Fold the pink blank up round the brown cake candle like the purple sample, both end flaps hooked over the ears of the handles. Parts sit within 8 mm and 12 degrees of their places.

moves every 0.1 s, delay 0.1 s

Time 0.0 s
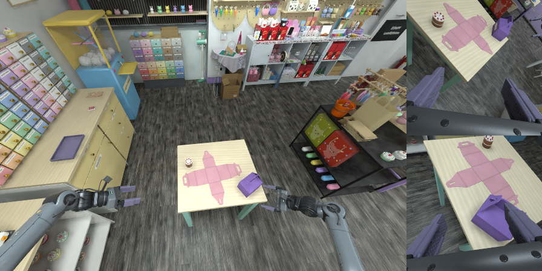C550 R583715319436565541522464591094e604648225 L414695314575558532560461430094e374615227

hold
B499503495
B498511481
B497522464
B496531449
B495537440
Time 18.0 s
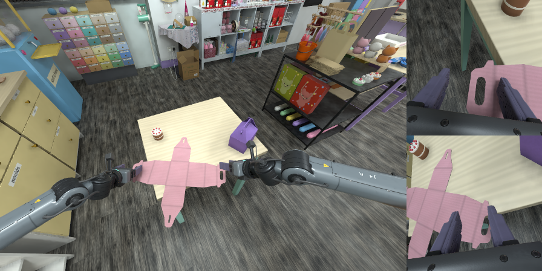C550 R523649332450571550586535537044e625578270 L411667338504571571600500494078e366589231

L500498500
L500496500
L501492502
L503486504
L507481511500499500500
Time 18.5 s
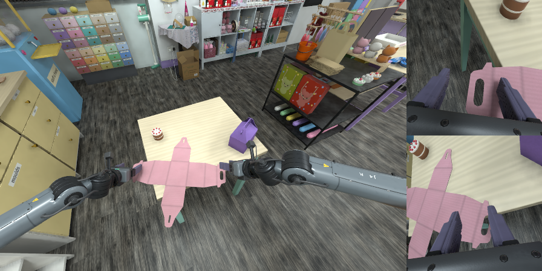C550 R523649332450571550586535537044e625578270 L412664338504571571600500494078e366588231

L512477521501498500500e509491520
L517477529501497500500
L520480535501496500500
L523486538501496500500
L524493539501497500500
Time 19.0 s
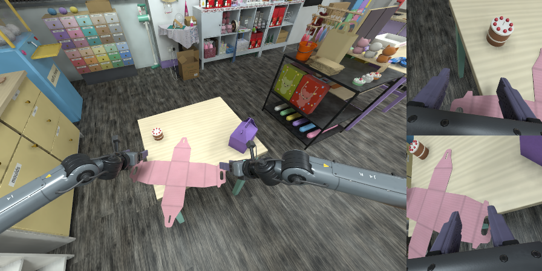C550 R523649333450571550586535537044e625578270 L420653353501570572600500499078e372585243

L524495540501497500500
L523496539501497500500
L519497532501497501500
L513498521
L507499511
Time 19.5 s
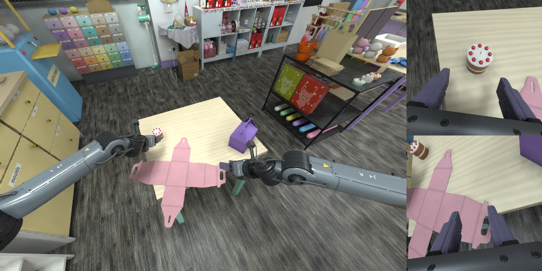C550 R523649333450571550586535537044e625578270 L432651373496569573600501505078e388587261

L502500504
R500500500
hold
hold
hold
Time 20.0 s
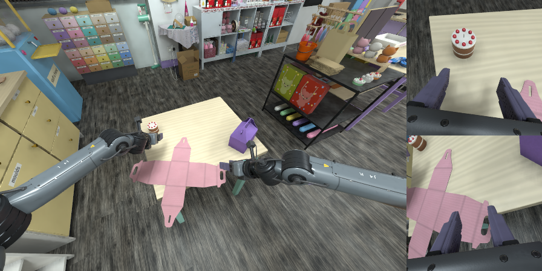C550 R523649333450571550586535537044e625578270 L433650375496568573600501505078e392587264

L497501504501499500500
L494503509503499500500
L490506516506499500500
L487508522508498500500
L486510524508498500500
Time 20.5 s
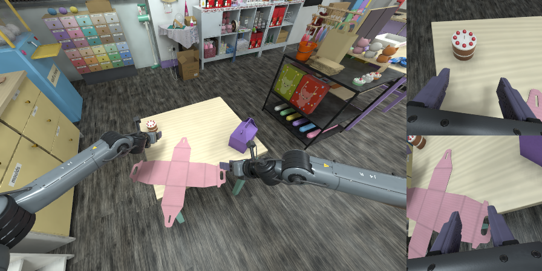C550 R523649333450571550586535537044e625578270 L429652380495564577600500507078e392588264

L486511526507498501500
L490513527505499501500
L494516526503500500500
L497516525
L498516524
